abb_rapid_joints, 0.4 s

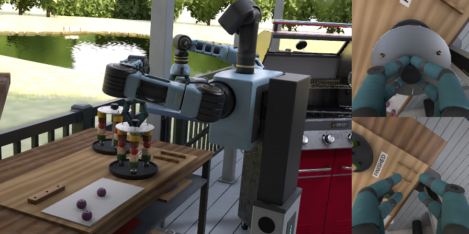R joints 116 59 -97 108 -73 101 14, 438 -251 282, 0 0 -100, -82 -57 0, 27, tips 19 -22 131, 19 22 131, -19 22 131, -19 -22 131. L joints 101 26 -92 97 -80 92 -78, 455 52 211, 0 0 -100, -86 -51 0, 0, tips 20 8 128, 19 -8 131, -19 -13 129, -19 14 130. Torso joints 743. Base. Camera -467 1403 639, 47 -85 -24, -87 -50 6
T_ROB_R: MoveAbsJ [115.9,59.4,-96.8,107.9,-72.7,100.6,14.4], vmax, fine, tool0;
T_ROB_R: g_MoveTo 27.1;
T_ROB_R: Set_thumb [18.6,-21.6,131.3];
T_ROB_R: Set_index [18.6,21.7,131.3];
T_ROB_R: Set_middle [-18.6,21.5,131.2];
T_ROB_R: Set_ring [-18.6,-21.8,131.2];
T_ROB_L: MoveAbsJ [100.8,26.0,-91.7,97.0,-80.3,91.9,-78.0], vmax, fine, tool0;
T_ROB_L: g_MoveTo 0.0;
T_ROB_L: Set_thumb [19.8,7.6,128.3];
T_ROB_L: Set_index [18.6,-7.7,131.1];
T_ROB_L: Set_middle [-18.6,-13.0,129.4];
T_ROB_L: Set_ring [-18.6,14.4,130.2];
Set_torso [742.8];
Set_base [0.0,0.0,0.0];

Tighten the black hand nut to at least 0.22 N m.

T_ROB_R: MoveAbsJ [116.0,59.3,-96.8,108.0,-72.7,100.6,14.5], vmax, fine, tool0;
T_ROB_R: g_MoveTo 27.3;
T_ROB_R: Set_thumb [18.6,-21.8,131.3];
T_ROB_R: Set_index [18.6,22.0,131.3];
T_ROB_R: Set_middle [-18.6,21.2,131.4];
T_ROB_R: Set_ring [-18.6,-21.7,131.5];
T_ROB_L: MoveAbsJ [99.3,26.6,-89.8,97.7,-81.3,93.1,-135.4], vmax, fine, tool0;
T_ROB_L: Set_thumb [18.7,-1.5,123.4];
T_ROB_L: Set_index [18.6,16.1,116.3];
T_ROB_L: Set_middle [-18.6,7.8,118.9];
T_ROB_L: Set_ring [-18.6,-8.9,118.5];
Set_base [-0.2,0.2,0.0];
